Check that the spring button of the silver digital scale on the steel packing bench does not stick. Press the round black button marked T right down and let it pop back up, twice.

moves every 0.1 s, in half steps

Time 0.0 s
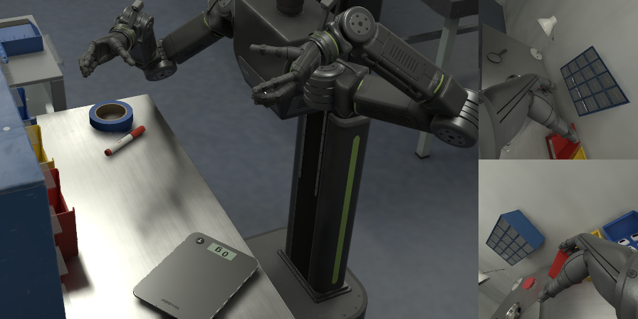C537 R436707613530510405405494470081t513490603i518589604m503590605r489590602l476588586e453760713 L513663535400508498495468595081t513510603i518411604m503411605r489410602l476412586e614698556

R502498502 L503498504
Rt506503501i500503499m500501500
Rt531522501i501508497m500508499r500503499
R501500504t549548489i503521488m500521494r499511496l498504498
Rt544570472i504527481m500528489r497524487l495508494
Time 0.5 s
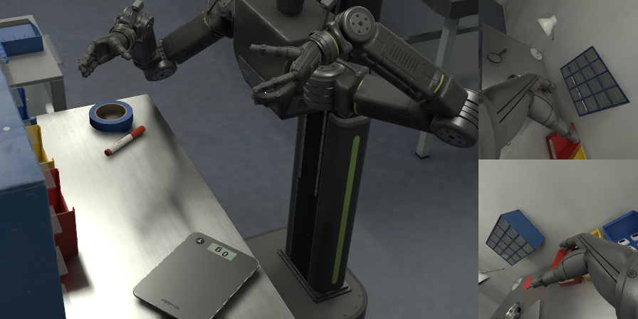C537 R436707613530510405405494470078t541507604i519597601m503598604r489593601l476588585e453760713 L513663535400508498495468595081t513510603i518411604m503411605r489410602l476412586e614698556

Rt511576460i504523481m500526486r496526483l492513488
Rt490555468i502514486m500519486l492512488
Rt483530482i501503497m500508493r499507493l495507493
R502498502i499499501m500501499
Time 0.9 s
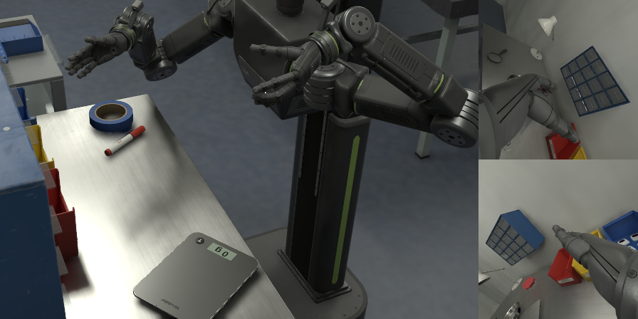C537 R436707614530510405405494470028t554582565i522618585m503626589r486619585l468599576e453760713 L513663535400508498495468595081t513510603i518411604m503411605r489410602l476412586e614698556

Rt495496504i494479516m500477514r500491507l499499501
Rt492482510i492451523m500438513r502457517l501481510
Rt484470510i494432518m501417483r504424498l508448505
Rt475462501i497445507m502437464r506427466l513437481
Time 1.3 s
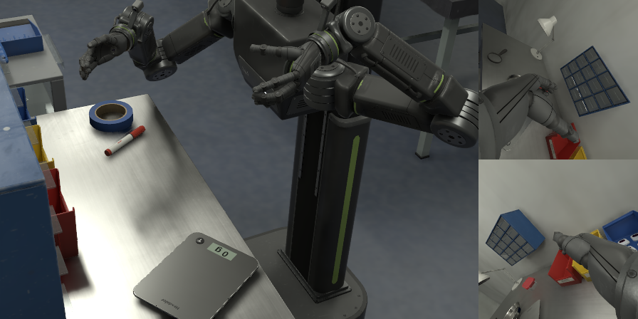C537 R436707613530510405405494470000t543570574i514576607m503567602r486577601l470578587e453760713 L513663535400508498495468595081t513510603i518411604m503411605r489410602l476412586e614698556

Rt477469495m502470465r505456458l511454466
Rt483479494m501494484l507482468
Ri500496499m500498494l503498485
Rt496497498i501497499m500499495r500500495l501500494
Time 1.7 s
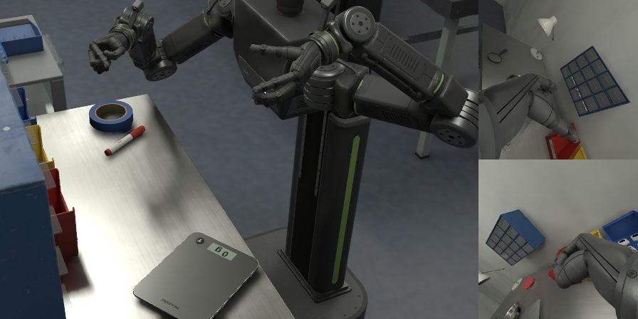C537 R436707613530510405405494470000t520539569i514544606m505537567r492533559l481532552e453760713 L513663535400508498495468595081t513510603i518411604m503411605r489410602l476412586e614698556

R506502497500498502500t499499499i501497499
R512508486501496506500t499499499
R527518465502492514500i500499500
R543530440504486524500i500499500
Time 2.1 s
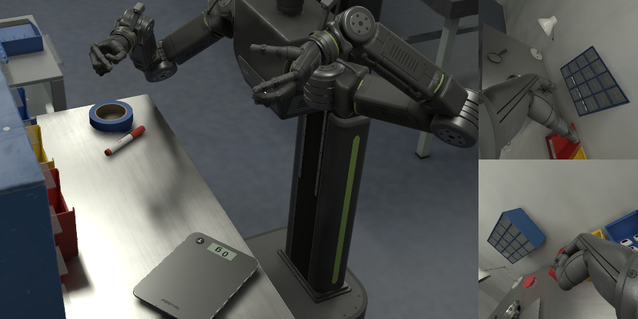C537 R437708611531512406406491468000t518537568i515541605m505536563r492533556l482532550e453760712 L513663535400508498495468595081t513510603i518411604m503411605r489410602l476412586e614698556

R556540422505482532500
R562546410508480535500
R564548408508480535500
R564550408508478535500
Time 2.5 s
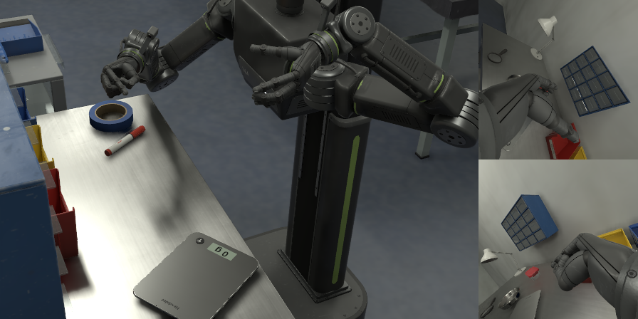C537 R447716596538522410413475457000t518537568i515540605m505536563r492533556l482532550e453763703 L513663535400508498495468594081t513510603i518411604m503411605r489410602l476412586e614698556

R564552408508478535500 L501498504
R564556408508478537500
R564556410508478537500e492488441
R500502502500500500500
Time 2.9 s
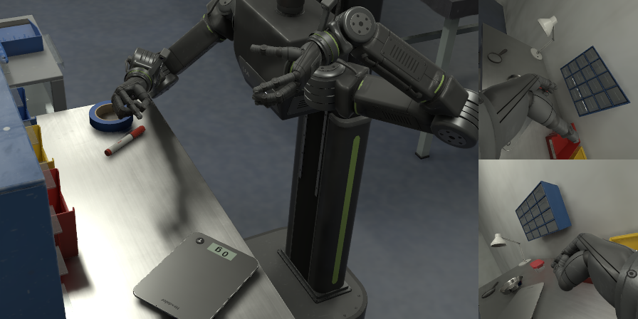C537 R454722586542530414421466449000t518537568i515540605m505536563r492533556l482532550e453763696 L513663535400508498495468594081t513510603i518411604m503411605r489410602l476412586e614698556

hold
hold
hold
hold
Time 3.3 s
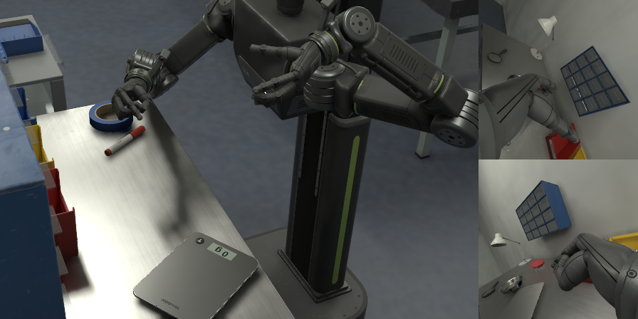C537 R454722586542530414421466449000t518537568i515540605m505536563r492533556l482532550e453763696 L513663535400508498495468595081t513510603i518411604m503411605r489410602l476412586e614698556

hold
R501488504e498488500 L501488504e500490500
R500474502e498472500 L501472504e500474500
R500454502e498456498 L501452504e498456498
R501440504e497446494 L503438504e495446495
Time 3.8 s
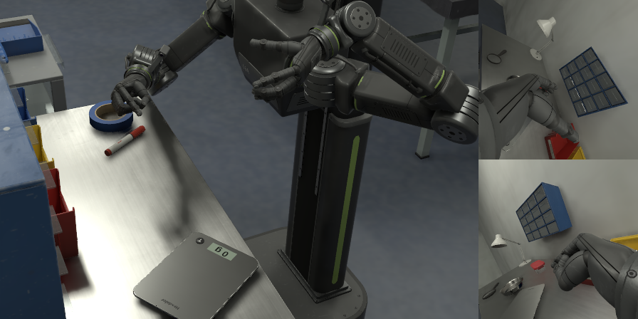C537 R454719586542530414421466449000t518537568i515540605m505536563r492533556l482532550e453759696 L513659535400508498495468595081t513510603i518411604m503411605r489410602l476412586e614695556

R501436504e497444494 L503436504e495444495
R501440504e497446496 L501442504e497446496
R500448502e500448498 L501448504e500450500
R502456502e503452504 L501456504e505452503
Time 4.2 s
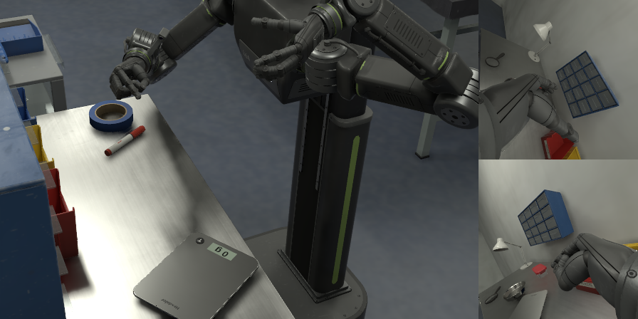C537 R454708586542530414421466449000t518537568i515540605m505536563r492533556l482532550e453750695 L513649535400508498495468595081t513510603i518411604m503411605r489410602l476412586e613685555

R503472504e505464505 L501470504e507464507
Re505480505
hold
hold
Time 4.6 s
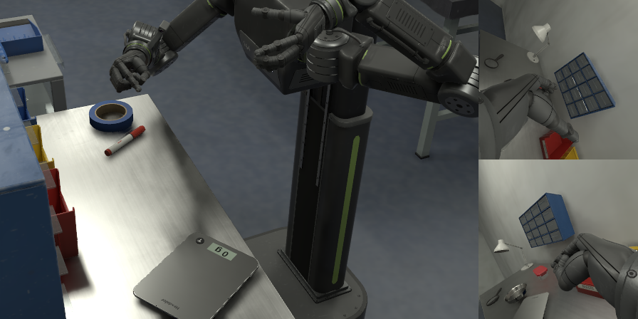C537 R455705586542530414421466449000t518537568i515540605m505536563r492533556l482532550e453745696 L513645535400508498495468595081t513510603i518411604m503411605r489410602l476412586e614681557

hold
hold
R509506492501498504500 L503498504
R519516479502494510500
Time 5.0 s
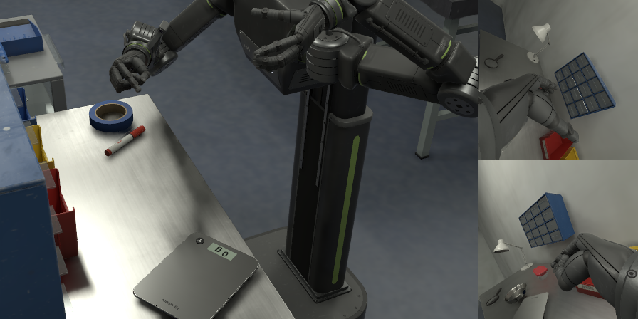C537 R455705586542530415421465449000t518537568i515540605m505536563r492533556l482532550e453745696 L513645535400508498495468595081t513510603i518411604m503411605r489410602l476412586e614681557

R535536456503490518500
R548554437506484525500
R560570423507482529500
R565576418508480533500
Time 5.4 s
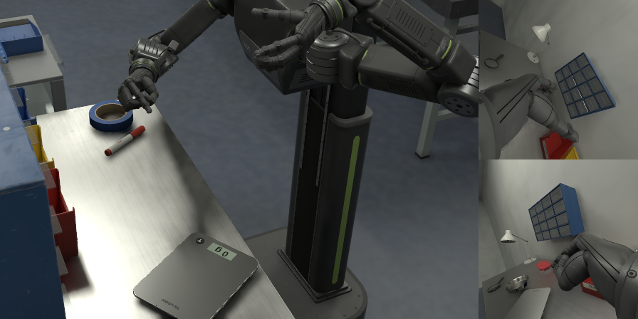C537 R462714576544538419431458442000t518537568i515540605m505536563r492533556l482532550e454745690 L513646535400508498495468594081t513510603i518411604m503411605r489410602l476412586e614681557

R567582418506480534500
R566584420506480535500
R564588420508480535500
R562590423508480535500
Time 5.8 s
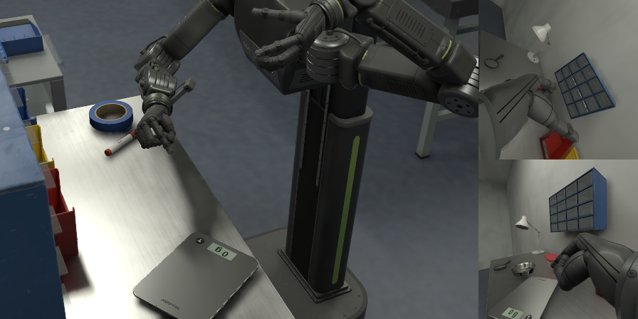C537 R473729561545550426448447433000t518537568i515540605m505536563r492533556l482532550e456744680 L513646535400508498495468595081t513510603i518411604m503411605r489410602l476412586e614681557

R560594423508478535500
R559596427508480535500
R552590436508480533500
R544582448507484529500
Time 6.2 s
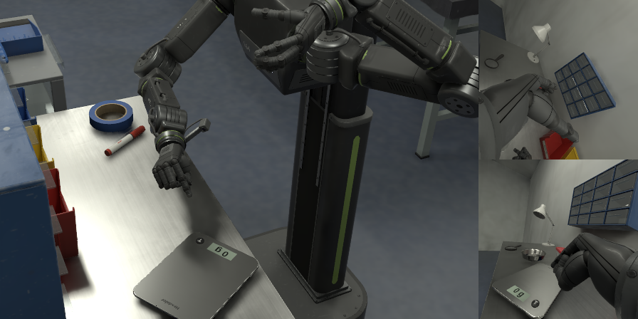C537 R483746548542563434468442425000t518537568i515540605m505536563r492533556l482532550e457740668 L513646535400508498495468594081t513510603i518411604m503411605r489410602l476412586e614681557

R530562462504488522500
R520544476503492516500
R511522490
hold
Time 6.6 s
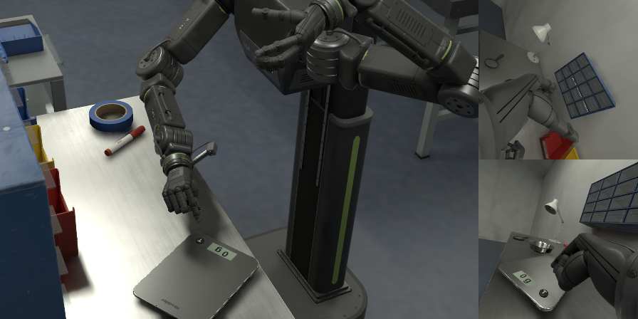C537 R487755543539568438479441422000t518537568i515540605m505536563r492533556l482532550e459737661 L513646535400508498495468594081t513510603i518411604m503411605r489410602l476412586e614681557

hold
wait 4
R503496504
hold
hold
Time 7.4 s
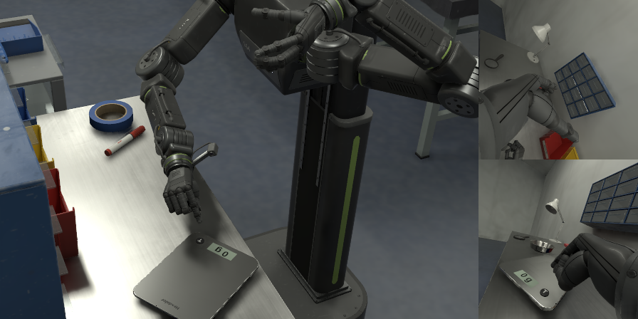C537 R487755543538568438479441422000t518537568i515540605m505536563r492533556l482532550e459737661 L513645535400508498495468595081t513510603i518411604m503411605r489410602l476412586e614681557

hold
R502508502
R503520504
R505536503
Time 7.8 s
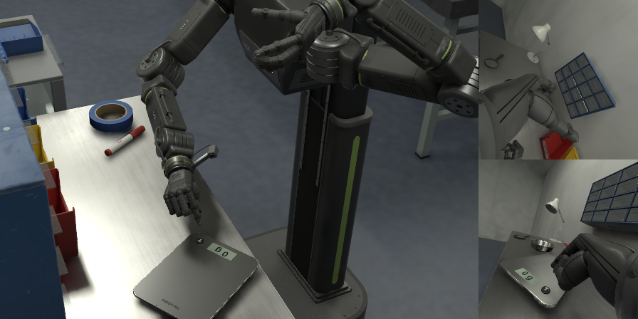C537 R488758543538568438479441422000t518537568i515540605m505536563r492533556l482532550e460738661 L513646535400508498495468595081t513510603i518411604m503411605r489410602l476412586e614681557

R503548504
R503550504
R503546504
R501536504
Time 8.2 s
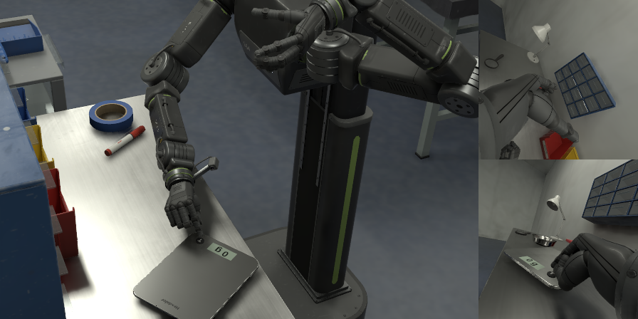C537 R488766543538568438479441422000t518537568i515540605m505536563r492533556l482532550e462741661 L513646535400508498495468595081t513510603i518411604m503411605r489410602l476412586e614681557

R501530504
R501520504
R500514502
hold
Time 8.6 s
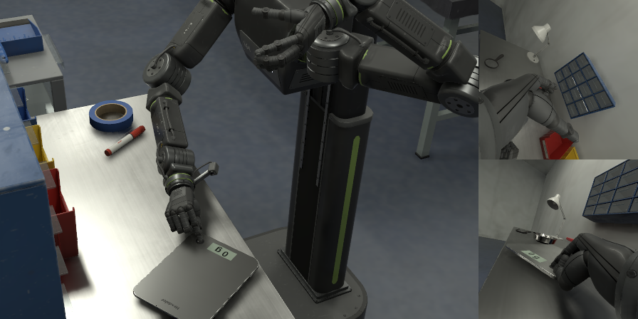C537 R488769543538568438479440422000t518537568i515541605m505536563r492533556l482532550e463742661 L513645535400508498495468595081t513510603i518411604m503411605r489410602l476412586e614681557

hold
hold
R500498500
R500488500i500497499
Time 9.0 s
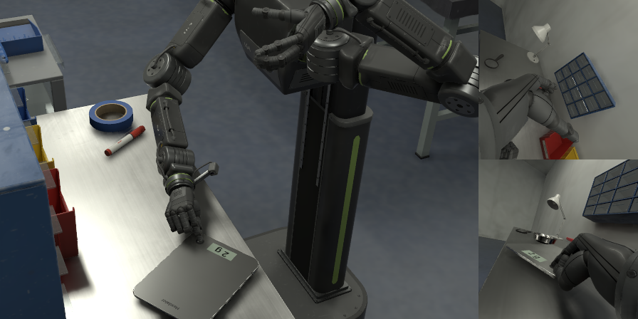C537 R488769543538568438479441422000t518537568i515542605m505536563r492533556l482532550e464741661 L513645535400508498495468595081t513510603i518411604m503411605r489410602l476412586e614681557

R500478500
R500472502
R502474502
R503484504i500501500
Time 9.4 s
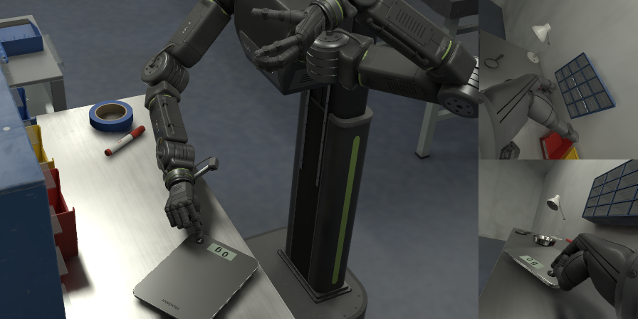C537 R488765543538568438479441422000t518537568i515539604m505536563r492533556l482532550e462741661 L513646535400508498495468595081t513510603i518411604m503411605r489410602l476412586e614681557

R500500502
R500512502
R500522502
R501524504i500501500
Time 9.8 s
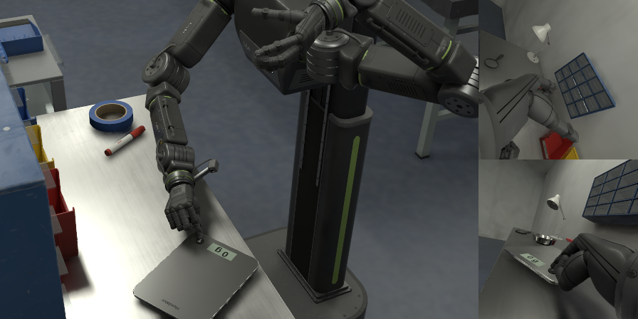C537 R488767543538568438479441422000t518537567i515538604m505536563r492533556l482532550e463741661 L513646535400508498495468595081t513510603i518411604m503411605r489410602l476412586e614681557

R501520504
R501514504
hold
hold
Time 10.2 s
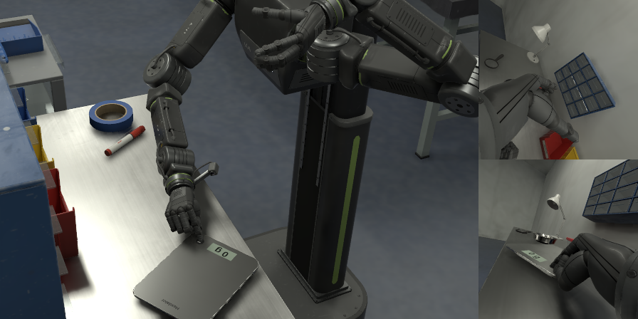C537 R488769543538568438479440422000t518537567i515540604m505536563r492533556l482532550e464742661 L513645535400508498495468595081t513510603i518411604m503411605r489410602l476412586e614681557

hold
R500490500i499500500
R498470502
R494434511i499501500
R486402525
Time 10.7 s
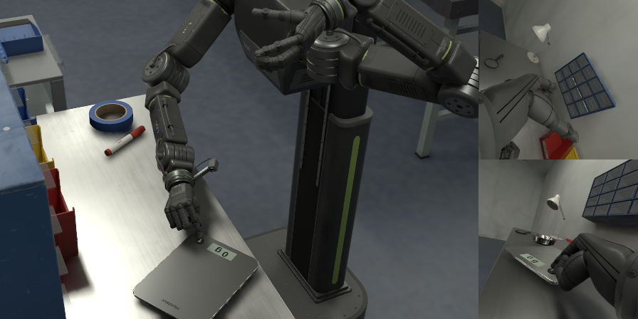C537 R488765543538569438479441422000t518537567i515539604m505536563r492533556l482532550e462741662 L513646535400508498495468594081t513510603i518411604m503411605r489410602l476412586e614681557

R478390540e441462534
R474400549i500501501e440458539
R475426545e451464535
R481452534
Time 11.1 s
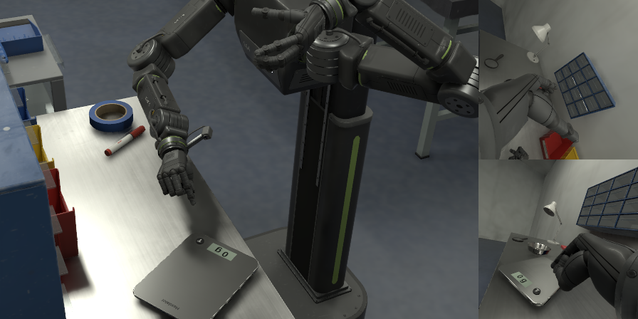C537 R483748550538569438479441422000t518537567i515539604m505536563r492533556l482532550e453735668 L513645535400508498495468595081t513510603i518411604m503411605r489410602l476412586e614681557

R491476520
hold
Ri500501500
hold
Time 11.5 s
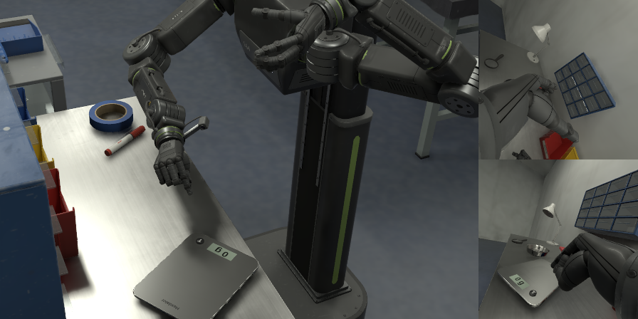C537 R482745553538569438479441422000t518537567i515540604m505536563r492533556l482532550e450733670 L513645535400508498495468595081t513510603i518411604m503411605r489410602l476412586e614681557

hold
hold
hold
hold
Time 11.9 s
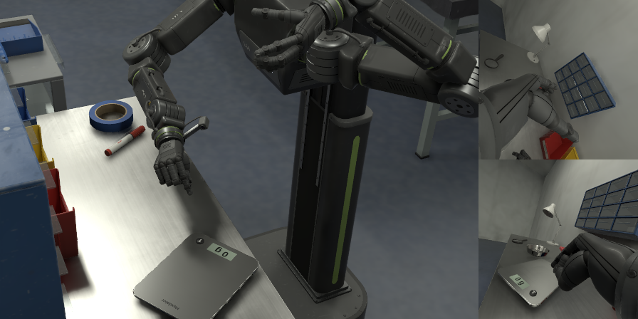C537 R482745553538568438479441422000t518537567i515540604m505536563r492533556l482532550e450733670 L513645535400508498495468595081t513510603i518411604m503411605r489410602l476412586e614681557

hold
hold
hold
hold
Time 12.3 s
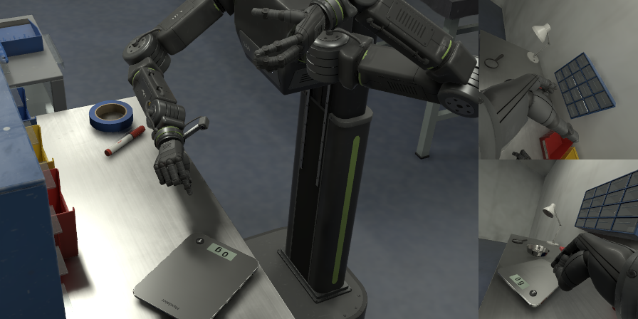C537 R482745553538568438479441422000t518537567i515540604m505536563r492533556l482532550e450733670 L513645535400508498495468595081t513510603i518411604m503411605r489410602l476412586e614681557

done
